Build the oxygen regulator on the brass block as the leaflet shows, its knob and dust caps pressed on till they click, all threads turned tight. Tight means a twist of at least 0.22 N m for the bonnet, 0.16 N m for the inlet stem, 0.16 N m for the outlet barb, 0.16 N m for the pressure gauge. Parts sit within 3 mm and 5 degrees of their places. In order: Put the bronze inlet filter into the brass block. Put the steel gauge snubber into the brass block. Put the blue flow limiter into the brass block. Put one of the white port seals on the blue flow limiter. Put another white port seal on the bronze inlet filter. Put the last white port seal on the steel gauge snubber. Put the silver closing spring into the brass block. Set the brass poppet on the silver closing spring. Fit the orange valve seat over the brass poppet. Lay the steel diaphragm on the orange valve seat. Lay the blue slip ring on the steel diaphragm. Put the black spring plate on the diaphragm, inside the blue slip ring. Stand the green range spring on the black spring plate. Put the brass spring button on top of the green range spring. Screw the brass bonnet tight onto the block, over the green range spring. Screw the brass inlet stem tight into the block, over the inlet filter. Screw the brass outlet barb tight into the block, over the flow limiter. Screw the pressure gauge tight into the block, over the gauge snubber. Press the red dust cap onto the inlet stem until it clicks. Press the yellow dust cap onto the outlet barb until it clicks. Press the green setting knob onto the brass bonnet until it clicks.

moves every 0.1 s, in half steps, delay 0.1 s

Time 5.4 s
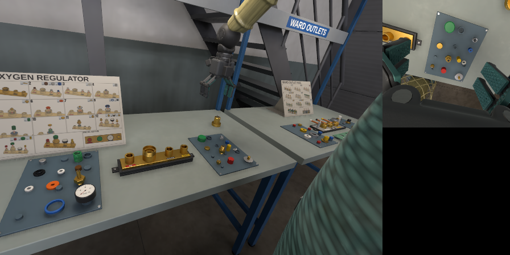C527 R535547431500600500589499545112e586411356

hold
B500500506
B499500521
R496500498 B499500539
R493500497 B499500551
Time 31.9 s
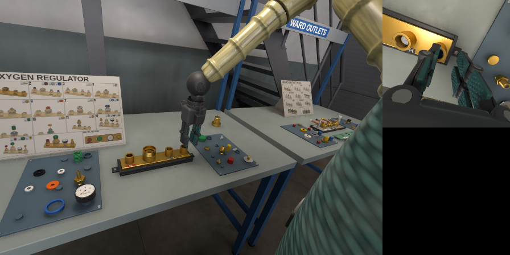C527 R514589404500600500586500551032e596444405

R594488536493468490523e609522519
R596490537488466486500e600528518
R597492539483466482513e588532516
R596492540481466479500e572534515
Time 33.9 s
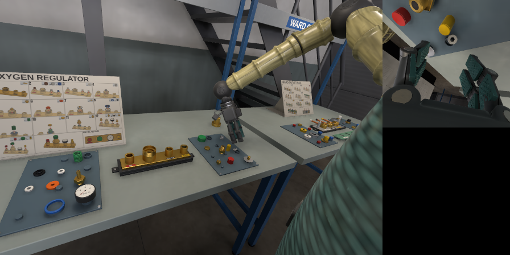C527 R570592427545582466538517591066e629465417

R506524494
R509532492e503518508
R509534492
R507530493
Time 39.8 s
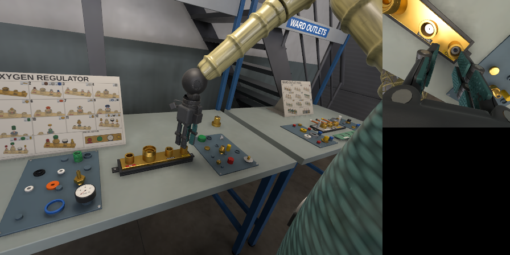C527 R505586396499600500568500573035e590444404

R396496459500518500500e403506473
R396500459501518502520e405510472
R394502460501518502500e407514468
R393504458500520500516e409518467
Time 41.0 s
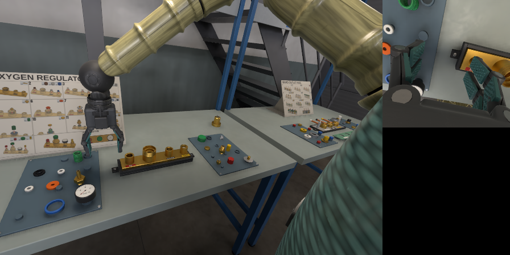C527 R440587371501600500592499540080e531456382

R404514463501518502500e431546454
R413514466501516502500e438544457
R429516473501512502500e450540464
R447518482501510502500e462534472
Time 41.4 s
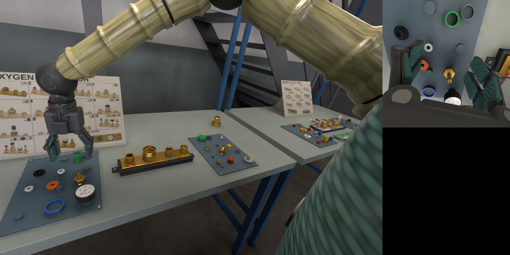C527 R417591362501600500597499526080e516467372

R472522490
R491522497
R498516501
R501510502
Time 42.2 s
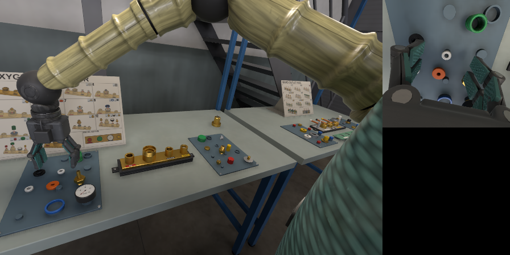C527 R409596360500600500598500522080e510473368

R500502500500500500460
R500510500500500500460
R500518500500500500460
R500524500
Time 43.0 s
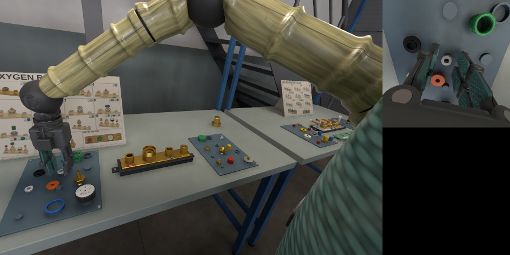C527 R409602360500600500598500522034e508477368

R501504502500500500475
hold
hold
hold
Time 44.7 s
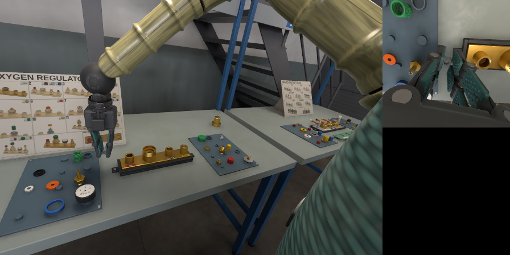C527 R443588372499600500598501522015e534452381

R563500523e543478517
R543506515e525490512
R525508510e514496507
R512508504e505500504
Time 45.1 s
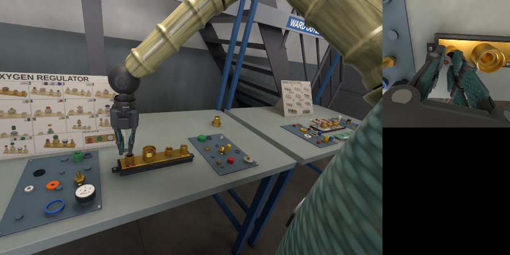C527 R457588377500600500598500522015e543447385

R503508501e498502501
Re497502499
hold
hold
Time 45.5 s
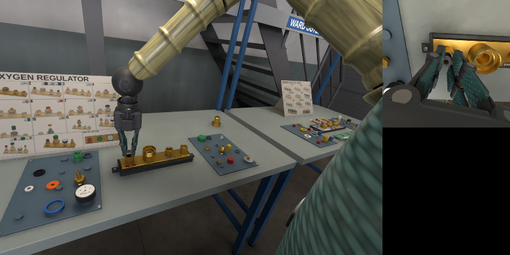C527 R459590377500600500598500522015e543447385

hold
R500506500
R500514500
R500514500
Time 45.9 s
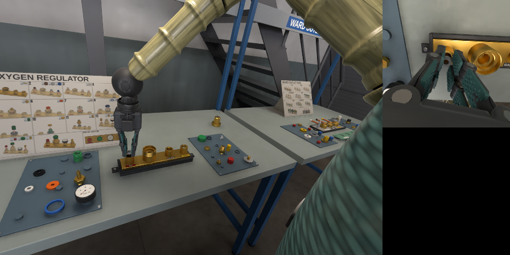C527 R459591378500600500598500522015e543448385

R500510500
hold
R502502499
hold
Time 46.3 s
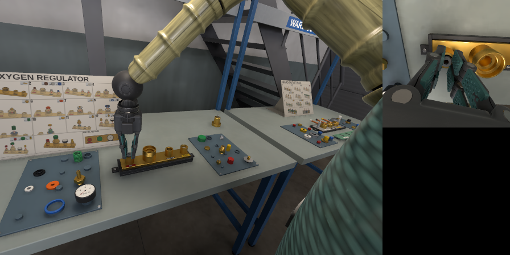C527 R459592378500600500598500522015e542449385

hold
hold
R500500500501500502517
hold
R499500498500500500500
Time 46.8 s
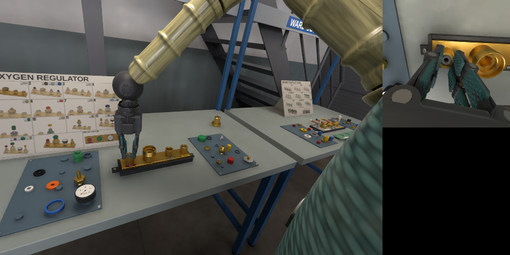C527 R459593378500600500598500522029e542449385

hold
R499494498
R495480496
R478472485e497496495
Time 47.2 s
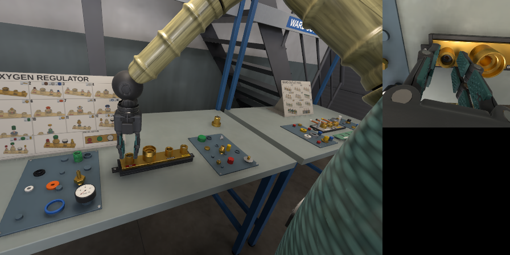C527 R458592377500600500598500522033e542448385

R452476472500498500500e477506487
R429486458500496500511e456516477
R414494449500494500500e443526468
R408500444500494500534e435532464
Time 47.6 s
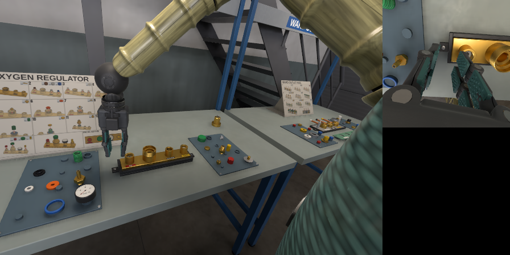C527 R447587371500600500597500524039e538449382

R408504441500494500500e434538462
R408506444501494502524e434540462
R408510444501494502500
R409512445501494502500
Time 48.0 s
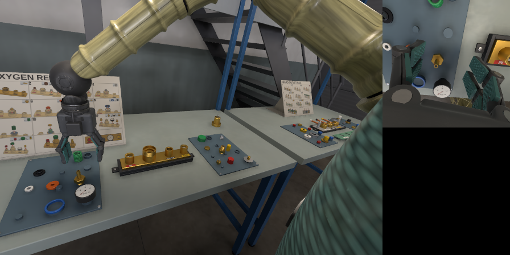C527 R427588359500600500596500528080e523457374

R409514445498494501500e438554457
R413516448498494501500e444560463
R421518454501494502500e450558464
R435518459e460560479
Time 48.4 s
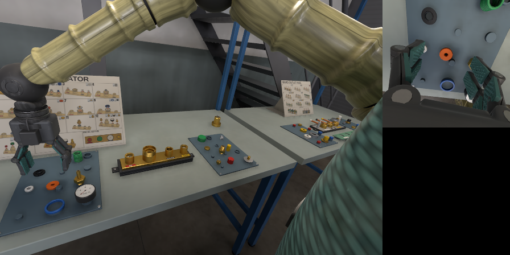C527 R408591347501600500595499533080e510469365

R449520469501498502500e471556488
R467522483499498503500e481544496
R486524493e492532506
R499518498e499522513
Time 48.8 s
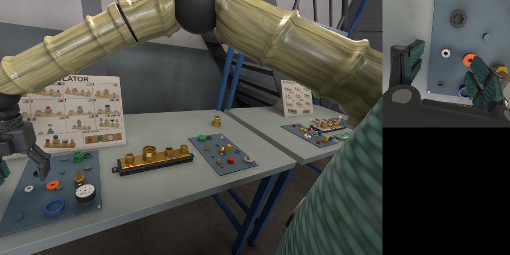C527 R398596342500600500594500535080e502481361

R503512501e503516515
R501506502e503512512
Re502506506
hold
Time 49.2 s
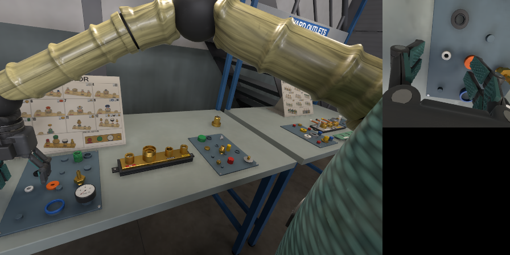C527 R398598342500600500594500535080e502485364

hold
hold
R500508500500500500460
R499518498500500500460
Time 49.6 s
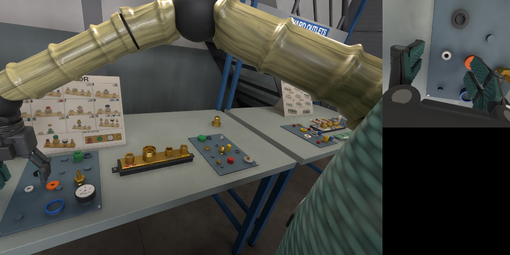C527 R398598342500600500594500535080e502485364

R499526498500500500460
R500526500500500500476
R500520500
R500512500
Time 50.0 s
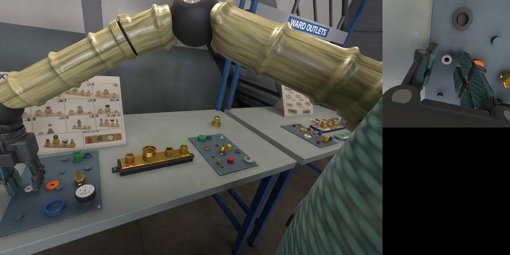C527 R398604342500600500594500535040e501488363

R500506500
R500504500500500500476
hold
hold
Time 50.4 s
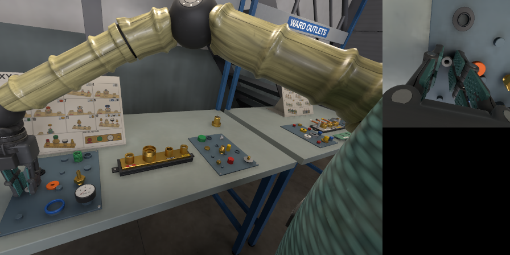C527 R398605342500600500594500535016e501489363

hold
hold
hold
R503484501e505490504
R507466503e513476508
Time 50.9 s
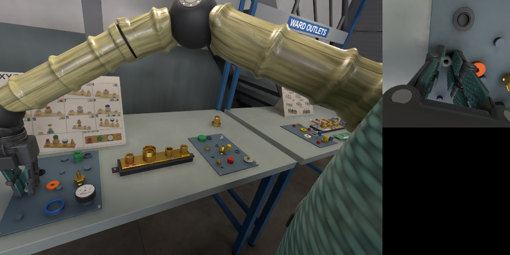C527 R398605342500600500594500535016e501489363

R526450514e525456520
R548444526e542442535
R571446542e557434551
R588456550e569432557
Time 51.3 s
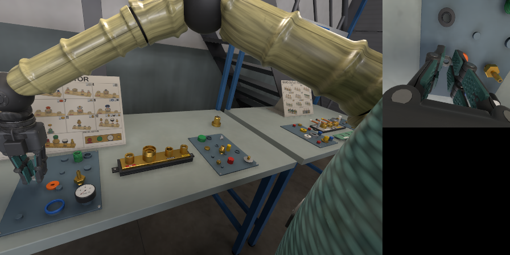C527 R405595345499600500594501535016e506480367

R597466556e575436559
R600474556e575444556
R600480556e579450554
R600484556e579456551
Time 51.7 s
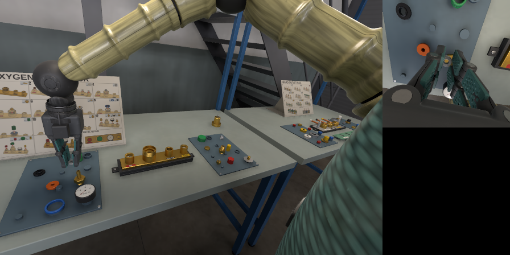C527 R425588357499600500594501535016e522466379

R601486558e580460548
R601488558e581464547
R602490557e584466543
R602492557e584470540
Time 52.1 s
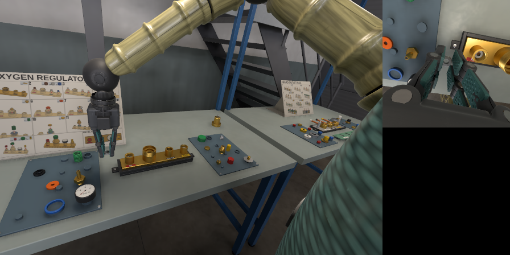C527 R447585369499600500594501534016e539457389

R601494558e586474539
R600494556e586476536
R601496558502500499500e590480534
R600496556e590484531
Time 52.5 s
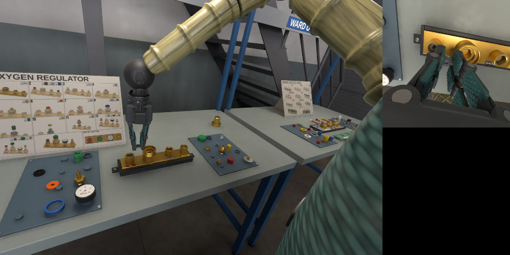C527 R469584381499600500594501534016e558451397

R595500553e585488528
R585502549e576492524
R567510540
R546516527
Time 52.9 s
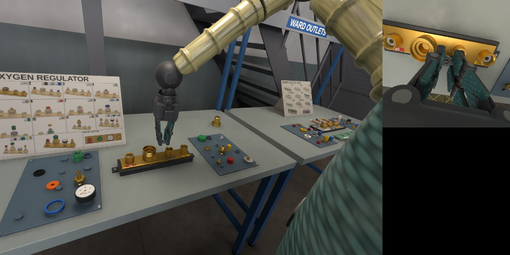C527 R488584392499600500594501534016e577448404

R523522513
R505522504
R500518500
R500512500
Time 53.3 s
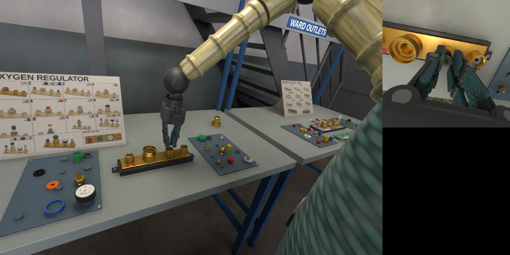C527 R492588394500600500594500535016e580449405

hold
hold
hold
R500508500
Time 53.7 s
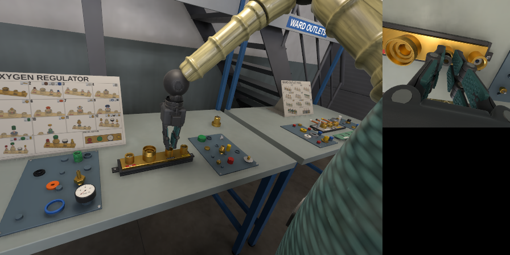C527 R493589395500600500594500534016e579449405

R502514499e498512508
R502516499e498514508
R500512500e497508502
R500506500e497504499
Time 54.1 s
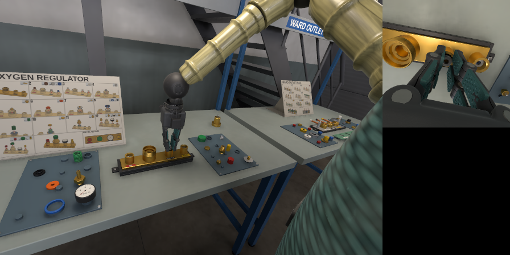C527 R493592395500600500594500534016e579451407

R499502498e498500501
Re498500501
hold
hold
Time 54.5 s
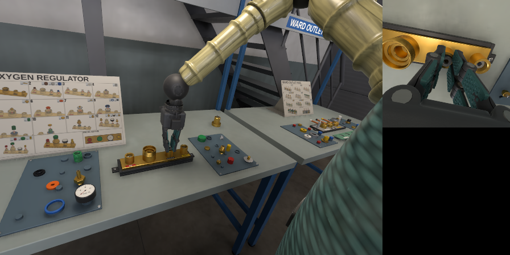C527 R493593395500600500594500534016e578451407

hold
R500498500500500500517
hold
hold
hold
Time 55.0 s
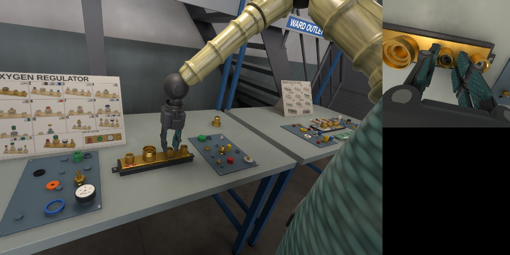C527 R493593395500600500594500534033e578451407

R503494501
R506482506
R522474519
R544476538
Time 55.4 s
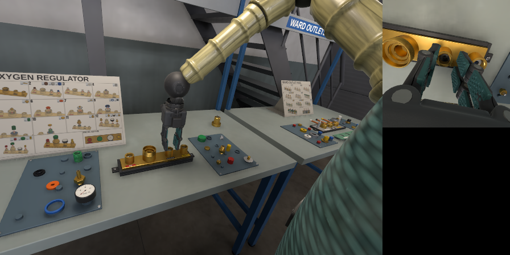C527 R494590396500600500594500534033e580451406

R565484555500500500506e581500518
R577490566e594508522
R582496570500498500523e594510519
R583500572e592512516
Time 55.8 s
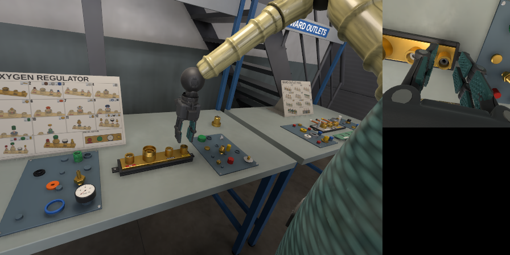C527 R508587408499600500594501535042e596450409

R582500573502500499524e590514513
R582504573e588516509
R583506572499500498512e584520507
R582506570e583522505
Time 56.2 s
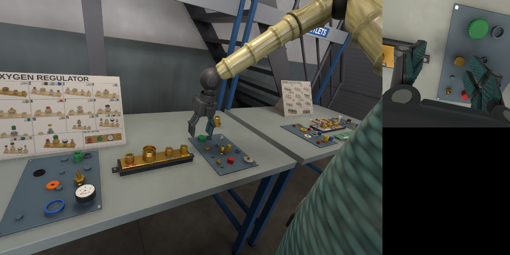C527 R526588423499600500594501535078e616453412

R582508570502500499500e582522504
R581510571e577524500
R577510569e571524499
R572510562e561526498
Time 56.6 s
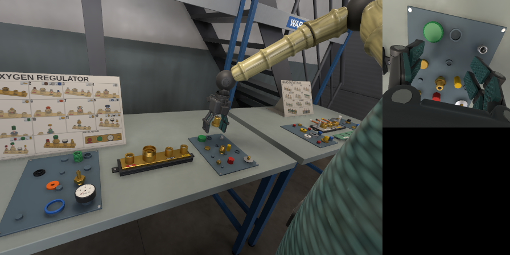C527 R544590439499600500594501535080e635458413

R562512555e549522499
R549512542e536520500
R531514530
R513518513
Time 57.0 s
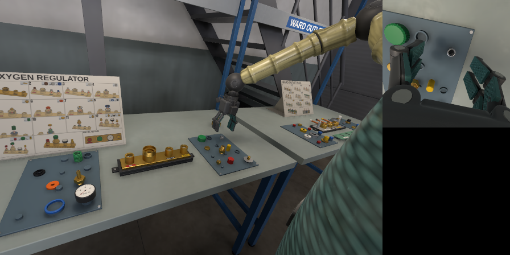C527 R557592449499600500594501535080e647464413

R501518502
R499512498
R499506498
hold
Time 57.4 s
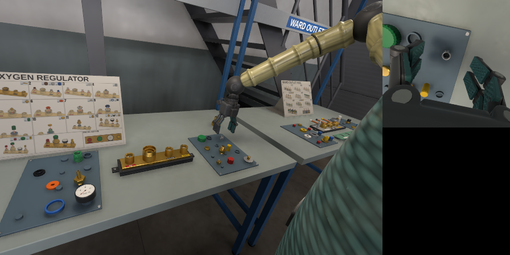C527 R558596450500600500594500535080e647465414

hold
hold
hold
R499510498500498500460
R499520498500498500460
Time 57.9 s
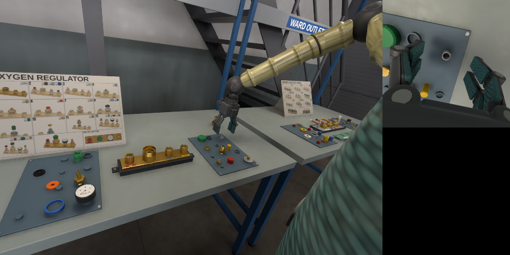C527 R558596450500600500594500535080e646465414

R500526500500500500460
R500526500500502500466e493512507
R501522497e497514507
R501514497
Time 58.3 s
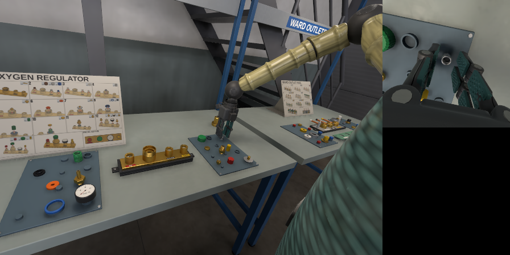C527 R558602450500600500594500535033e644467415

R500506500
R499502498500500500476
R499500498
hold
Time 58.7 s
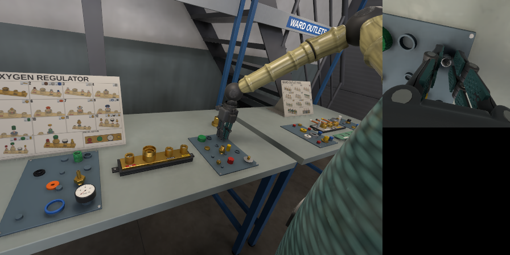C527 R558603450500600500594500535016e644469416

hold
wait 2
R499484498
R494468494
R475456480500498500500
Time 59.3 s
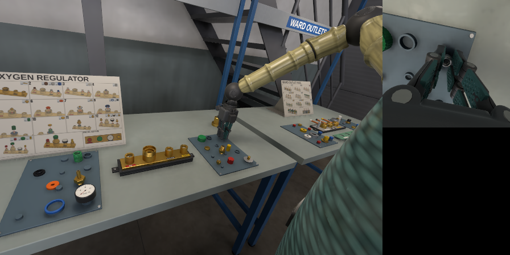C527 R558602450500600500594500535015e644468416

R455454465e478472493
R434458448502498499500e459470496
R420464438500496500500e441468498
R417470433e431468498
